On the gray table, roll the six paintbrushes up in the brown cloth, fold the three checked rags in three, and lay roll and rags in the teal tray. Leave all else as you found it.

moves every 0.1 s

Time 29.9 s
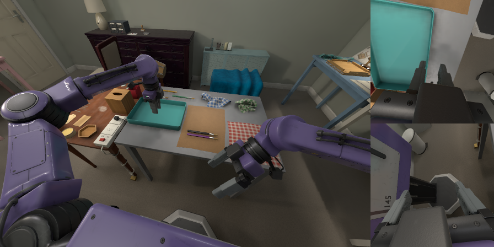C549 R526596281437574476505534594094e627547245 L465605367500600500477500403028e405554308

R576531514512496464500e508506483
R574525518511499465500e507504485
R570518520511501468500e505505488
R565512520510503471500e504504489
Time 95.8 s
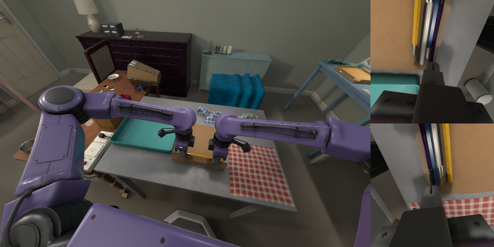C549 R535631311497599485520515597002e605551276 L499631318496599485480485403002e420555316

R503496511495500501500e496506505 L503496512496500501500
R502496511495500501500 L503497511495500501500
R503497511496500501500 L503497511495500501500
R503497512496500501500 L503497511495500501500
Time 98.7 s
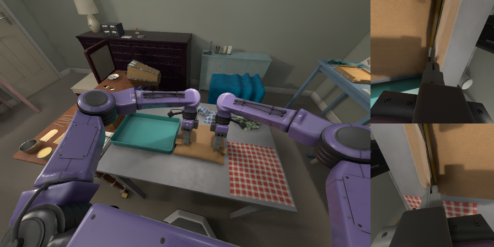C549 R539631328491590457518544588002e593559286 L503631336491590457482456412002e436561320

R501510505495500501500 L501510506495500501500
R501510504495500501500 L501511504495500501500
R501510503495500501500 L500511503495500501500
R500511502495500501500e492515505 L501511502495500501500
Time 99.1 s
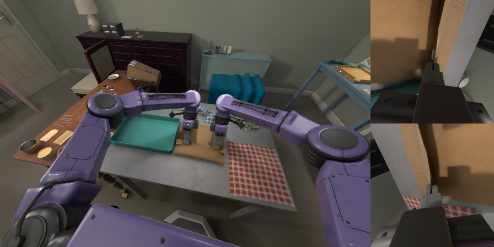C549 R540635330490587451517550585002e589563288 L503635337490587451482450415002e440564321

R501512502495500501500 L500511502495500501500
R500512501495500501500 L500511501495500501500
R500512500496500501500 L500511499496500501500
R500510498496500501500 L500511498496500501500
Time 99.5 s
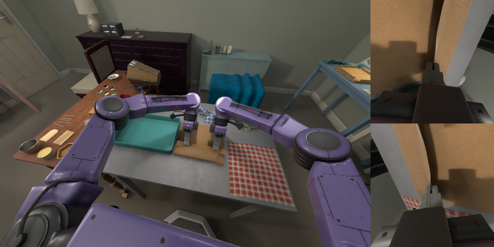C549 R540639330489583446517555582002e586568290 L503639337489584446483445418002e443567322

R499509497 L500509498497500501500
R500507498498500500500 L500507498
R500505499498500500500 L499505499
R500503499 L499503499499500500500
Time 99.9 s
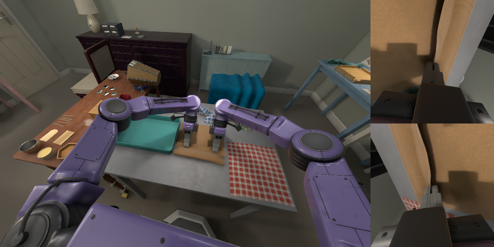C549 R540641329488582444517558580002e585570290 L503641337488582444483443419002e445569322

hold
hold
hold
R500499500500500500510 L500499500500500500510
R500499501500500500508 L500499501500500500508
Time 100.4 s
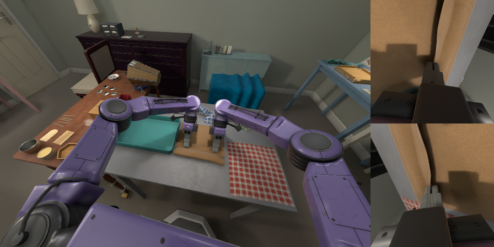C549 R540641329488582443517558580002e585571290 L503641337488582444483442420002e445570322

R500498502 L500498502
R500498503501500500506 L501498503501499500505
R501496507503500500500 L502495507502499500500e501500500
R503493512504500499504 L504493512504500499505e503499500
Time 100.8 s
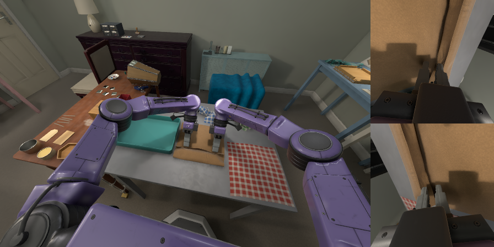C549 R540641330488582444517557581017e584570290 L503641338488582444484443419016e445569322

R504491516506500499500 L504491516506500499500e504496500
R504489517508500498509 L505489517507500498509e501493499
R502486515510500498500 L504487514510500498500e495488499
R500483511512500497510 L503484509512500497509e487485499
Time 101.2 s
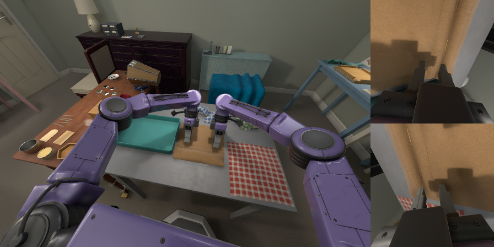C549 R541637336490587452518549585030e584568290 L505637344490587451483450415030e446567321

R498483505513499497500 L501483503514500497500e481483499
R496482501514499497509 L500482500514499497510
R495483497515499497500 L500483496515499497500
R495485495516500497506 L500485493516499497506
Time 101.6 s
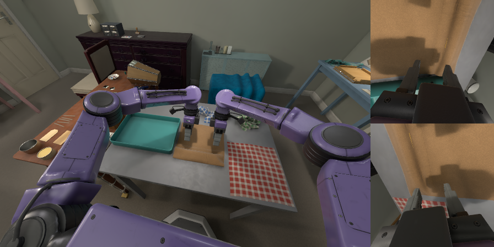C549 R540631337494594467518534592049e589560288 L505631344493594467482466408049e438561321

R494488491517500497500e523481485 L500488489517500496500
R494491488517500497504 L499491487517500496503
R493495486517500497500 L499494485516500496500
R493497486516500497504 L499497484516500497504
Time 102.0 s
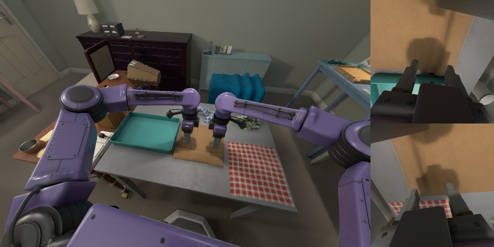C549 R538628334497599487519513597059e597553283 L505628340498599487481487403058e429555318

R493498485516500497500 L499498484516500497500e482492494
R493498485516500497504 L498499484516500497504
R493498484516500497500 L499498484515500497500
R494498485515500497500e507489490 L498498483515500497500
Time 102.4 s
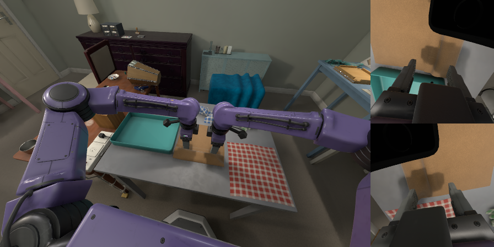C549 R536627328501600507520493598067e601548278 L504627335501600507481507402066e424552316

R495498487514500497500 L499498485514500497500
R495499489512500497504 L499498487512500498504
R496499491509500498500 L499499491509500498500
R497499493506500499500 L499499493506500499500
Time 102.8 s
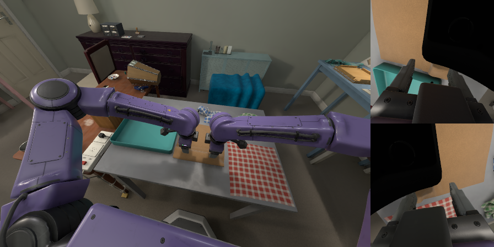C549 R534626325504598521519478596071e601544276 L504626330504598521482521404070e421549314

L500499496504500499500
hold
R500500500501500500500
hold
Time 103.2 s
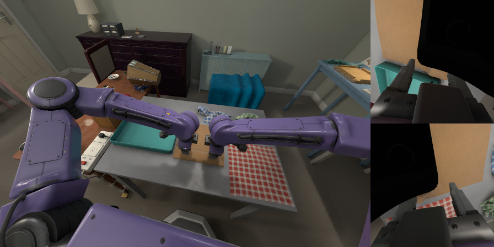C549 R533626323505597525519474595071e602543275 L504626329505597526482526405070e421548314

hold
hold
R499503499498500500500 L500503500498500500500
R499506498497500500500 L499507499497500501503
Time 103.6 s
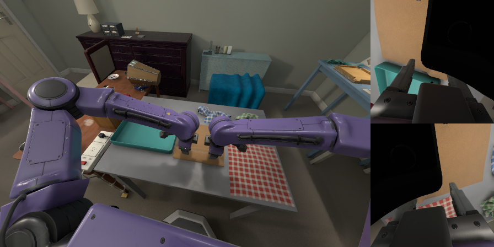C549 R533627323505597525519475595071e601543275 L504627329505597525482525405070e421548314

R499511497495500501500 L499511498495500501500
R499514496494499501504 L499515496494500502500
R498519496491499502500 L500519495492500502500
R498521495490500502500e498516509 L500522494490501502500e504516506
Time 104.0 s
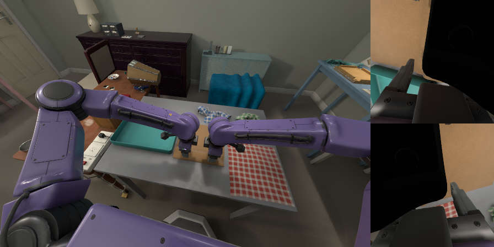C549 R533632322503599517519483597075e601546277 L504632328503599517481517403073e423550315

R498521495490500502500e498517509 L499521495490501502500
R499518495492500501500e498514507 L499518496491500501503
R499514497494500501500 L499514497494500501500
R499511497495500501500 L500511497495500501500
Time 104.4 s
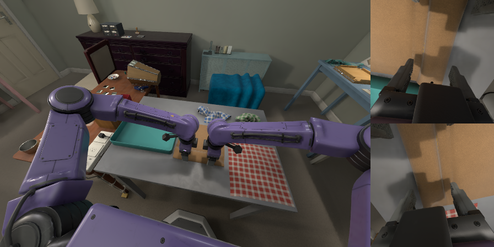C549 R532638320502600508519492598075e600551280 L504638326502600507481507402076e424555317

R499510498 L500510498
R500511499498500500500 L500511499498500501500
R500512499498500500500 L500511499
R500510500 L500510500499500500500
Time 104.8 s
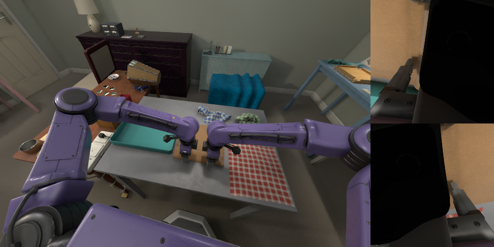C549 R532642320501600504519496598075e599553281 L504642326500600504481504402076e425557318

R500507500 L500507500
R500505500 L500505500499500500500
hold
R500501500
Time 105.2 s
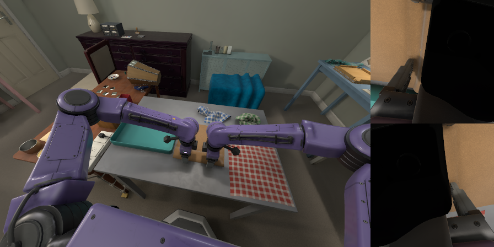C549 R532644320501600504519496598075e599554282 L504644326500600503481503402076e425558318

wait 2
L500500500500500500497
hold
R500500499500500500497 L500500499
R499500498 L499500498
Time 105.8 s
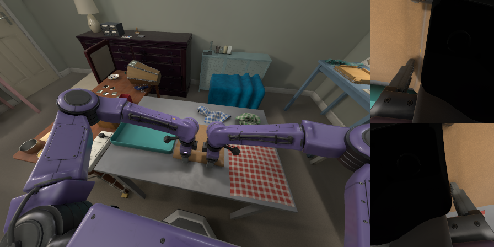C549 R532644320501600503519496598072e599554282 L504644326500600503481503402073e426558318

R499500498500500500497 L499500497500500500497
R499500497 L499500497
R499500497500500500497 L499500497500500500497
R500500497 L499500497
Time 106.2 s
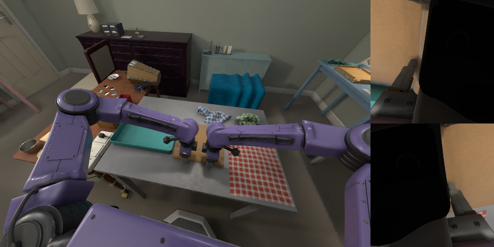C549 R532644319501600504519496598066e599554282 L503644325500600503481503402067e425558318

R500500497500500501497 L499500497500500500497
R499500497 L500500497
R499500497500500500497 L500500497500500500497
R499500497 L500500497
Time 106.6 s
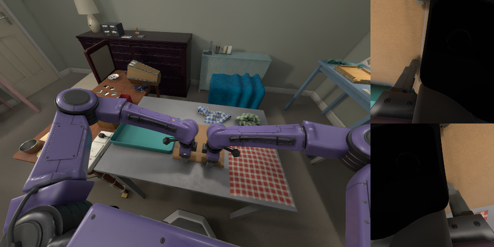C549 R532644318500600504519496598060e599554281 L503644324500600503481503402061e425558318

R499500497500500500497 L499500497500500500497
R499500496 L499500496
R500500497500500500497e503503499 L499500496500500499497
R500500497 L499500497
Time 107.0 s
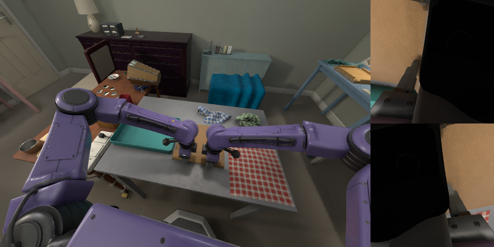C549 R531644317501600504519496598054e599554281 L503644323501600503481503402055e425558318

R499500497500500500497 L499500497500500500497
R499500497 L499500497
R499500497500500500497 L500500497500500500497
R500500497 L500500497
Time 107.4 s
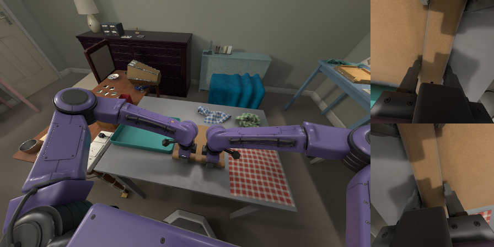C549 R531644316501600504519496598048e600554281 L503644322501600503481503402050e424557318

R499500498499500500497 L500500498500500500497
Le498502500
R500500500500500500497 L500500499500500500497
L500500500
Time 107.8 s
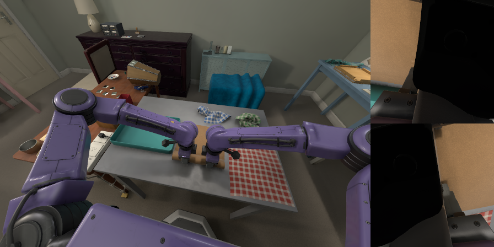C549 R531644316501600503519497598042e600554281 L503644321501600503481503402044e424558318

R500499499500500500497 L500500500500500500497
hold
R500500499500500500497 L500500499500500500497
hold
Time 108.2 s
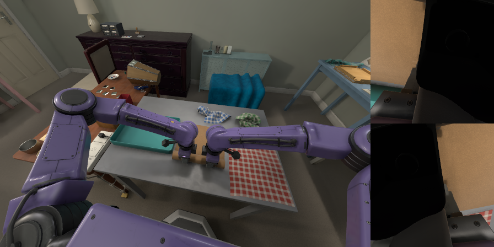C549 R531643315501600503519497598037e600554281 L503644321501600503481504402039e424558318

R500501500500500500497 L499500499500500500497
hold
R500501500500500500497 L500500500500500500497
R500500500
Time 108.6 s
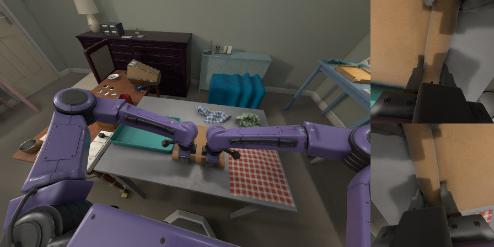C549 R531644315501600503519497598035e600554281 L502644321501600503481504402035e424558318

hold
hold
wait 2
R500500500498500501500 L500500500499500500500
R500500500497500501500 L500499500497500501500
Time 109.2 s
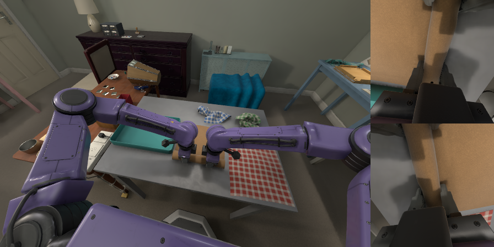C549 R531643315500600502519498598035e600554281 L503644321501600503481503402035e424558318

R500499499494500501500 L500499500495500501500
R499498499493500502500 L500498499492500502500
R499498499490500502500 L500497499490500502500
R500497499488500502500 L500496499488500502500
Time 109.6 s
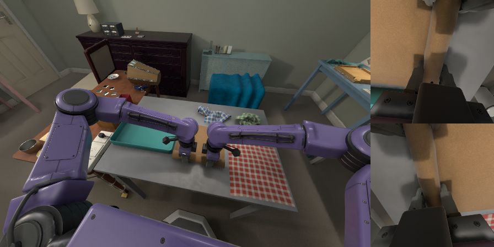C549 R531643315498600493519508598033e600555281 L502643320499600493481493402034e425558318

R500497499487500502500 L501496499487500502497
R500497499487500503497 L500497500487500503500
R500497499487500503500 L500497500487500503497e506507503
R500496499487500503500 L500496499487500503500
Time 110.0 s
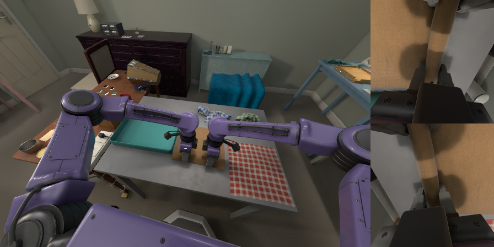C549 R531642315495597477519524595030e598557283 L502642320496597477481477405028e427560319

R500497500489500502500 L500497499489500502500
hold
R500499500
hold
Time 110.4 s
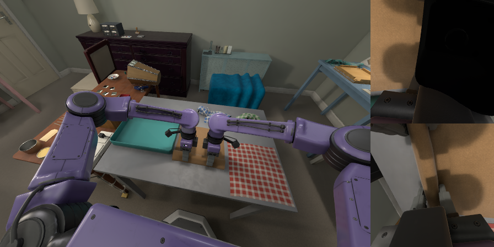C549 R531642315494595469518531593030e597559284 L502642320494595470482469407028e428561319

L500499499500500500503
hold
L500500500
L500500500500500500497
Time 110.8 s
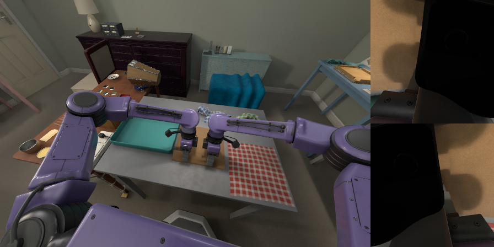C549 R531642315494595469518531593030e597559284 L502641320494595470482469407031e428561319

hold
hold
hold
hold
hold
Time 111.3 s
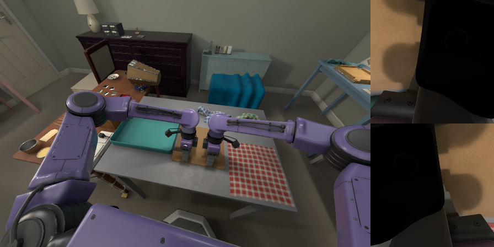C549 R531641315494595470518531593030e597559284 L502641320494595470482469407028e428561319

L500500500500500500503
hold
hold
L500500500500500500497
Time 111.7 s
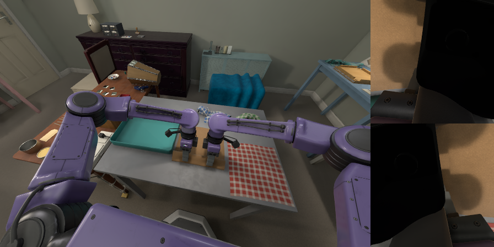C549 R531641315494595470518531593030e597559284 L502641320494595470482469407031e428561319

hold
hold
hold
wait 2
L500500500500500500503
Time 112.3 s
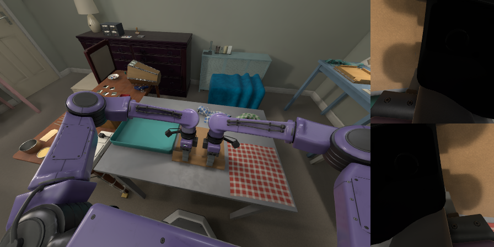C549 R531641315494595470518531593030e597559284 L502641320494595470482469407028e428561319

hold
hold
L500500500500500500497
hold
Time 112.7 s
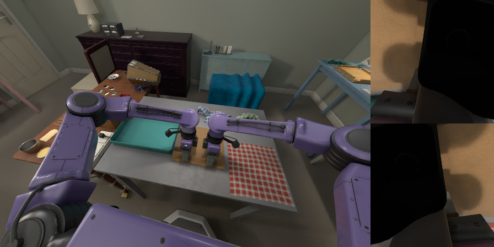C549 R531641315494595470518531593030e597559284 L503642320494595470482469407029e428561319

hold
hold
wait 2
L500500499500500500503
hold
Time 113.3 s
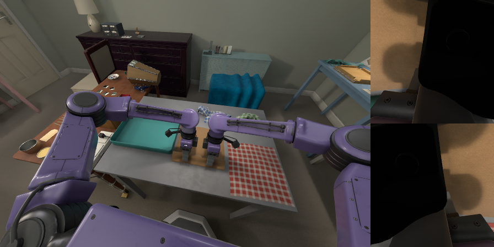C549 R531641315494595470518531593030e597559284 L503642320494595470482469407032e428561319

L500500500500500500497
hold
L500500500
hold
hold
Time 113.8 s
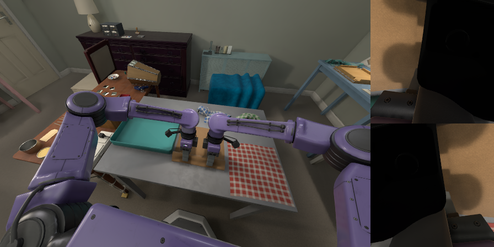C549 R531641315494595470518531593030e597559284 L503642320494595470482469407029e428561319

hold
L500500500500500500503
hold
L500500500500500500497
hold
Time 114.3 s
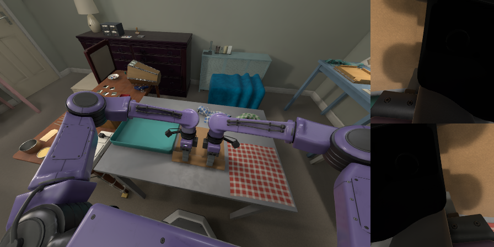C549 R531641315494595470518531593030e597559284 L503642320494595470482469407029e428561319

hold
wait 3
L500500500500500500503
hold
hold
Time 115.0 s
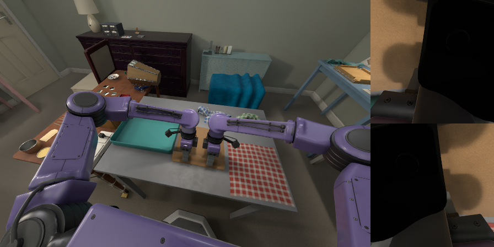C549 R531641315494595470518531593030e597559284 L503642320494595470482469407032e429561319

L500500500500500500497
hold
hold
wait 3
L500499499500500500503
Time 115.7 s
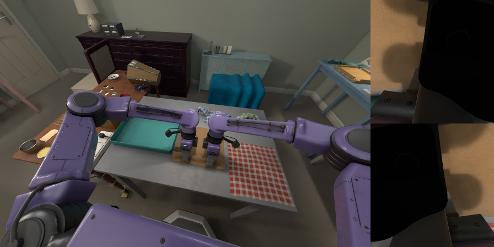C549 R531641315494595470518531593030e597559284 L503642320494595470482469407029e429561319

hold
L500500500500500500497
L500500500
hold
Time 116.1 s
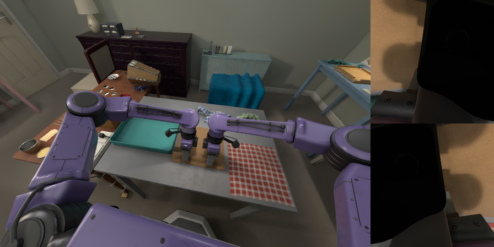C549 R531641315494595470518531593030e597559284 L503642320494595470482469407029e429561319

hold
hold
R500500500500500500497 L500500500500500500497
R500501500500500500508 L500500500500500500509
hold
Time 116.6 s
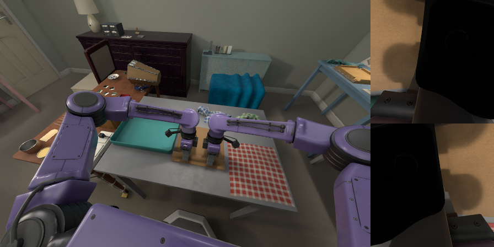C549 R531642315494595470518531593028e597559284 L503642320494595470482469407028e429561319

hold
R500500499500500500497 L500500500500500500497
R500500499500500500508 L500501499
L500501499500500500496
